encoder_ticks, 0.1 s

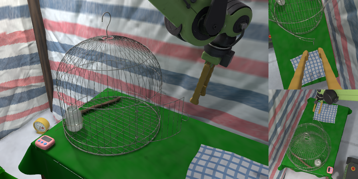R joints 31 49 130 14 90 -121, 790 -377 221, 12 21 -97, 99 -2 11, 36. Torso joints 184. Camera 160 -580 597, 71 50 -49, 57 -82 0
2401,2611,3525,2211,3070,676,36,184

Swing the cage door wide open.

2417,2677,3524,2263,3128,735,36,184
